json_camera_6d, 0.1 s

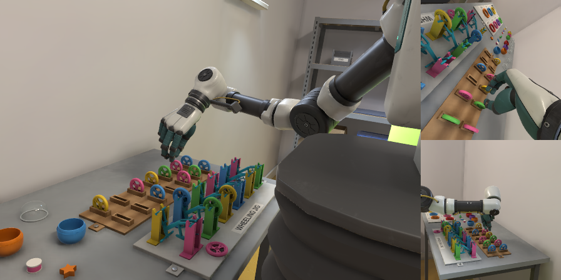R -99 39 846, -34 88 35, -44 18 -88, 17, tips 14 31 124, 24 63 125, 7 63 125, -10 40 66, -21 39 59. Base. Camera 359, 10 -96 -26
{"arm": {"position": [-0.099, 0.039, 0.846], "rotation": [0.830, 0.450, -0.329, -0.445, 0.177, -0.878], "gripper": 0.017, "thumb": [0.014, 0.031, 0.124], "index": [0.024, 0.063, 0.125], "middle": [0.007, 0.063, 0.125], "ring": [-0.010, 0.040, 0.066], "little": [-0.021, 0.039, 0.059]}, "base": [0.000, 0.000, 0.000]}

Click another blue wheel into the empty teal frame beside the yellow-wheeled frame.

{"arm": {"position": [-0.115, 0.039, 0.866], "rotation": [0.818, 0.485, -0.310, -0.447, 0.196, -0.872], "gripper": 0.017, "thumb": [0.014, 0.030, 0.124], "index": [0.024, 0.063, 0.125], "middle": [0.007, 0.063, 0.125], "ring": [-0.010, 0.040, 0.066], "little": [-0.021, 0.039, 0.059]}, "base": [0.000, 0.000, 0.000]}
